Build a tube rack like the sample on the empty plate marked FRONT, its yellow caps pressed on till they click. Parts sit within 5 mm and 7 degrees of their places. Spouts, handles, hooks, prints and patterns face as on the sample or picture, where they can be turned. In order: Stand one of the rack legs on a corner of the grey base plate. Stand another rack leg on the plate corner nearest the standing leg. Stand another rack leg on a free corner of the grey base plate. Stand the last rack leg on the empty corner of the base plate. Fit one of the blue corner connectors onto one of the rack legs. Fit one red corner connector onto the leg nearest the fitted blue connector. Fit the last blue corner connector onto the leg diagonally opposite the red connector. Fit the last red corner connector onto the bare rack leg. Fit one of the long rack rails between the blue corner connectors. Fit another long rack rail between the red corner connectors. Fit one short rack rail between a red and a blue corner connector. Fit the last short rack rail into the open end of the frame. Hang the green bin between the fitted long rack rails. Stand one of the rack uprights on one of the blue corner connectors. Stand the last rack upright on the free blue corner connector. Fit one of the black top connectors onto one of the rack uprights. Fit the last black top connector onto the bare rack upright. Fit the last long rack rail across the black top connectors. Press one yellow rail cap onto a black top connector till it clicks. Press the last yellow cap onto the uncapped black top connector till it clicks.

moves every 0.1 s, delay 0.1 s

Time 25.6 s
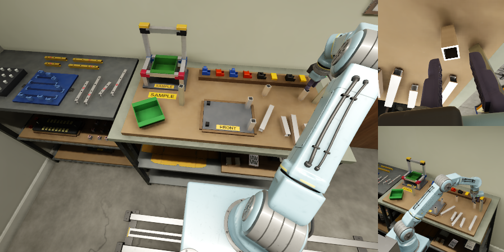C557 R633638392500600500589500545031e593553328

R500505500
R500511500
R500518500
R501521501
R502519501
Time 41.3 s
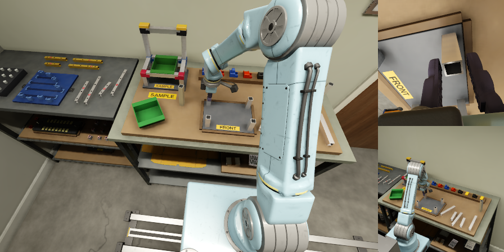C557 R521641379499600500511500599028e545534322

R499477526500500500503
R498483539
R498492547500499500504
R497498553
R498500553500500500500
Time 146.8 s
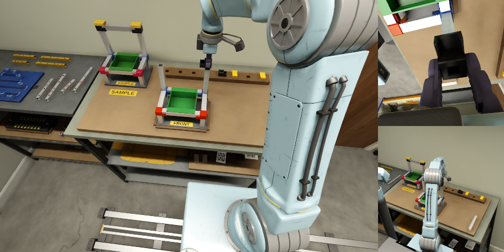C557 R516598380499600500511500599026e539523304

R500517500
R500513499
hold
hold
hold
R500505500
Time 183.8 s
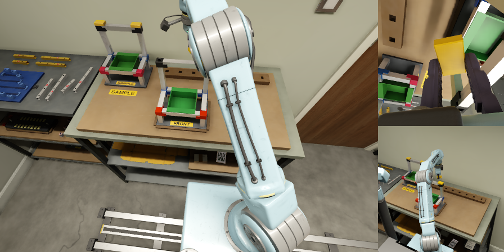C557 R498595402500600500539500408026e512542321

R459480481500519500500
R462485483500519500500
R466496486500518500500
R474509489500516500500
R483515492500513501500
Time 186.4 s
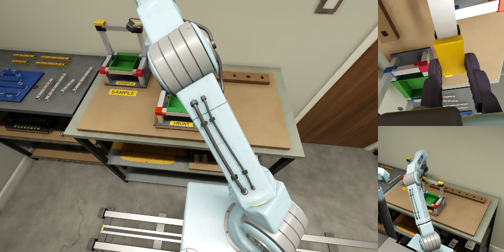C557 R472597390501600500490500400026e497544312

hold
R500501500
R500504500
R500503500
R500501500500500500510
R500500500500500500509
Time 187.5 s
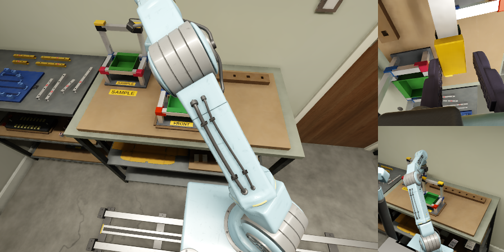C557 R471597390500600500490500400035e497544312

R501489502
R502488499500500500508
R508481494
R516475487500500500520
R527478478
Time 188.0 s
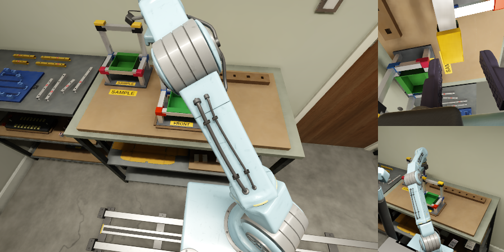C557 R473589390501600500490500400043e500542312

R535483472500500500519e517469468
R535486473
R528490478499500500508
R520494484
R513496490
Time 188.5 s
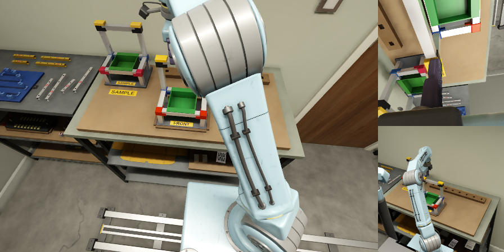C557 R489580377500600500491500400072e509528297

R505498496
hold
hold
hold
hold
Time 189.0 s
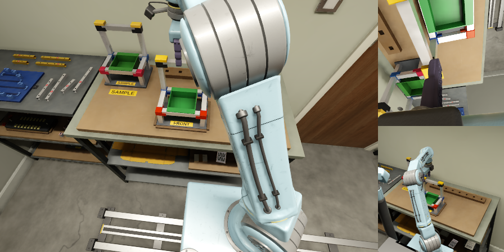C557 R493579375500600500490500400072e511525295

hold
hold
hold
hold
hold
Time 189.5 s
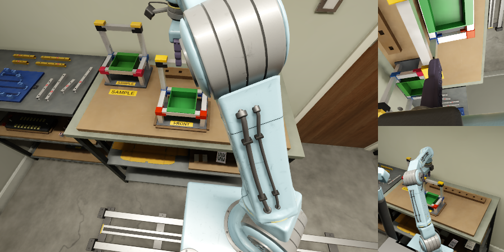C557 R493579375500600500490500400072e511525295

done
